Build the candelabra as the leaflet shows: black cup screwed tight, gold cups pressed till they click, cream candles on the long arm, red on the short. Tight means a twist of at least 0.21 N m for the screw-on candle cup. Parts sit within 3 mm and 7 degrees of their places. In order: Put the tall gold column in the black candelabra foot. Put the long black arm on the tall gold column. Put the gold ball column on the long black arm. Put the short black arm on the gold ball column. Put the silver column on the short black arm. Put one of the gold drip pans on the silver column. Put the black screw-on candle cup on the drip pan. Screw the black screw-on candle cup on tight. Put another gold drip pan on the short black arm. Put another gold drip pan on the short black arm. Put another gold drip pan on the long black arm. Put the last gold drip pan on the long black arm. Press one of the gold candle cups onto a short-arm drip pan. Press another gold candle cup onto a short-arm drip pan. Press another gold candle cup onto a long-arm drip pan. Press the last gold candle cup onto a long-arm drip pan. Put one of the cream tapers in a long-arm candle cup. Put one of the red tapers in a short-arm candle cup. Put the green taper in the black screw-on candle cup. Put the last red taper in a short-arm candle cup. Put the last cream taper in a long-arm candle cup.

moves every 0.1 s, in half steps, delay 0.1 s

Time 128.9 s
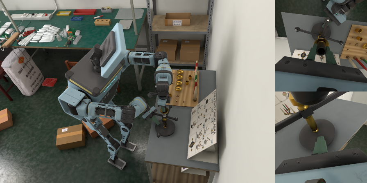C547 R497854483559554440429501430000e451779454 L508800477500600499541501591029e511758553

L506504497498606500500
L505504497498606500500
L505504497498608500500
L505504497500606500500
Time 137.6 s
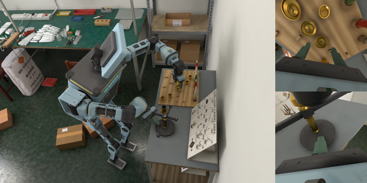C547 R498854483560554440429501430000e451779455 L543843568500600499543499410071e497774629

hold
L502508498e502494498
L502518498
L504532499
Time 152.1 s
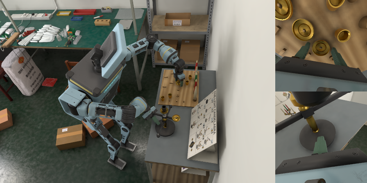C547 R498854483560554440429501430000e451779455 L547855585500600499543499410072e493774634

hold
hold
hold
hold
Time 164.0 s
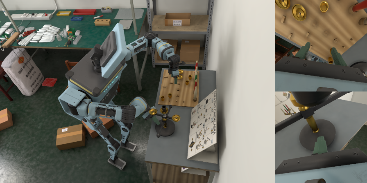C547 R498854483560554440429501430000e451779455 L537831574500600499522499403072e492769636

L546530591500478500500
L544532589500480500500
L541530580500482500500
L535528567500488500500
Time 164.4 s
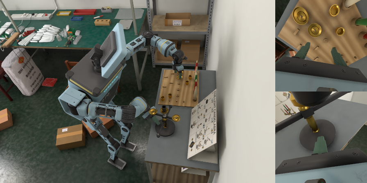C547 R498854483560554440429501430000e451779455 L545837591500600499536499407072e487769641

L526524548500492498500
L513518526
L505512511
L502506502
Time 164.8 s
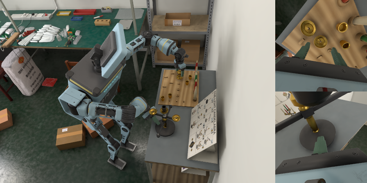C547 R498854483560554440429501430000e451779455 L551842602501600499543498410072e486770642

hold
hold
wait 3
L500510500
L500520500
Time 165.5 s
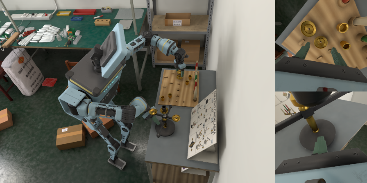C547 R498854483560554440429501430000e451779455 L551842602501600499543498410072e486770642

L500534500500500502500
L500542500e514504490
L500540500
L502530500
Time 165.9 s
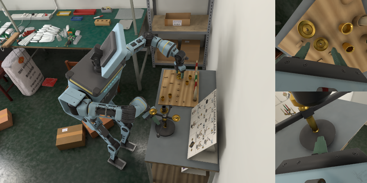C547 R498854483560554440429501430000e451779455 L551849602500600499543499409072e487771640

L500526500
L500520500
L500510500
hold
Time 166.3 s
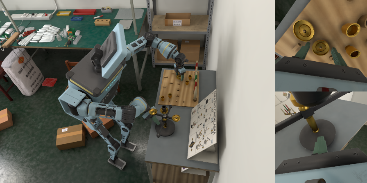C547 R498854483560554440429501430000e451779455 L551855602501600499543498410072e489772639

hold
hold
hold
hold
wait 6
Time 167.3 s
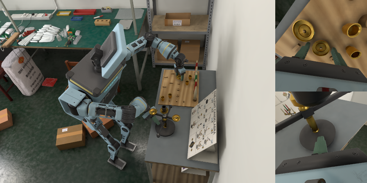C547 R498854483560554440429501430000e451779455 L551855602501600499543499410072e489772639

hold
hold
hold
hold
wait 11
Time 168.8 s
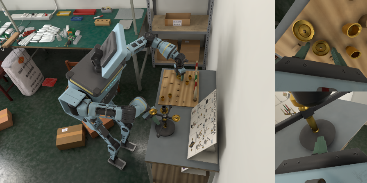C547 R498854483560554440429501430000e451779455 L551855602501600499543499410072e489772639

hold
L500500500500500500470
hold
hold
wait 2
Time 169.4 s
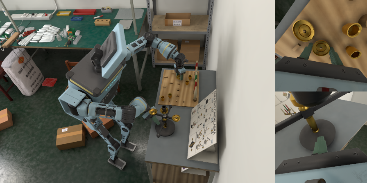C547 R498854483560554440429501430000e451779455 L551855602501600499543498410056e489772639

hold
L500496500
L500484500
L500476498
L502476498
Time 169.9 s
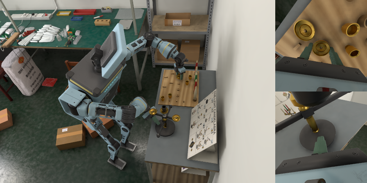C547 R498854483560554440429501430000e451779455 L551854602501600499543499410055e488772640

L501476494
L499476490
L495472477
L492462455
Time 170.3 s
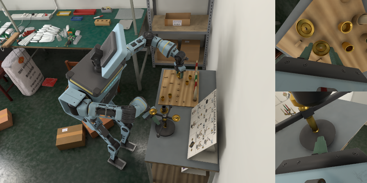C547 R498854483560554440429501430000e451779455 L551848601501600499543499410055e488771640

L487454432500502500500
L485454417500504500500
L483458407500506500500
L483460403500506502500
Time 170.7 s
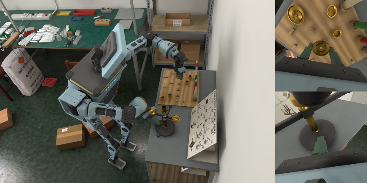C547 R498854483560554440429501430000e451779455 L548838586501600499541498409055e490770638

L482464399500506502500
L482466399500506500500e539494453
L483468401500508500500e540492447
L484470399500508500500e540494441
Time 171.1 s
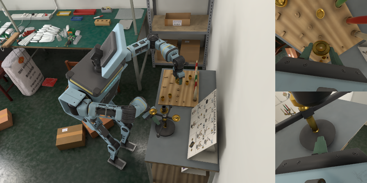C547 R498854483560554440429501430000e451779455 L543830564501600499536499407055e498770629

L484474399500508500500
L484472399500508500500
L484472399500508502500
L484474399498508500500
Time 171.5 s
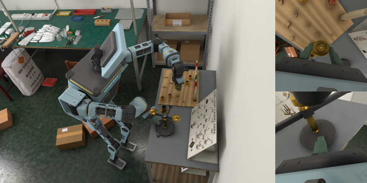C547 R498854483560554440429501430000e451779455 L540825545500600499531499405055e507769615

L486474399498510500500
L486474397500510500500
L486476397500508500500e521484408
L486476397500508500500
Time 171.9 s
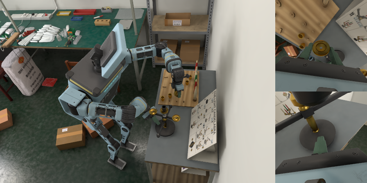C547 R498854483560554440429501430000e451779455 L536819523500600499525499403055e513768597

L486476397498510500500
L484478397498510500500
L484482399500510500500
L482482397500508500500
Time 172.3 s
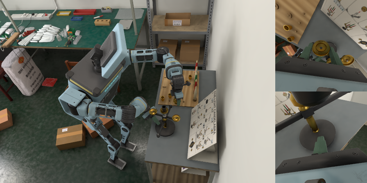C547 R498854483560554440429501430000e451779455 L532813498499600499517499401055e515765576

L478484396500508498500
L476486398498510498500
L471490399498510500500
L463496402500508500500
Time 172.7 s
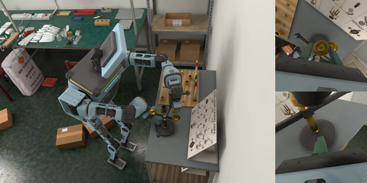C547 R498854483560554440429501430000e451779455 L527810475500600499510499401055e511763554

L452504407500508500500
L443512413498508500500
L434520424498506500500
L422528437500506498500
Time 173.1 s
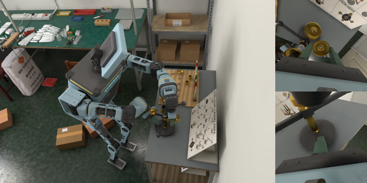C547 R498854483560554440429501430000e451779455 L516811456499600499504499400055e502763534

L418536452500506498500
L420542465500506500500
L435542477
L455536488500502502500
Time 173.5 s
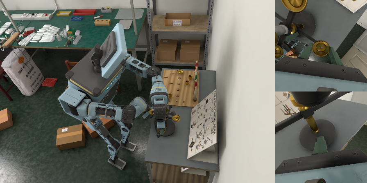C547 R498854483560554440429501430000e451779455 L499819446500600499500499400055e495766524

L476528497
L490526499500502500500
L498520500
hold
